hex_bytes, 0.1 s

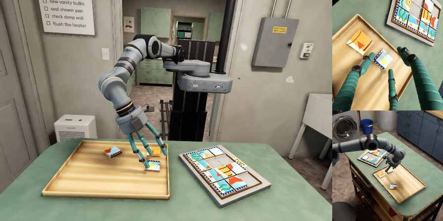R -22 419 573, 49 87 -3, 87 -49 -6, 76. Base. Camera 475, 2 37 93, 100 -6 0

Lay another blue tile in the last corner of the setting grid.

7FC7E9820800800800682800800800
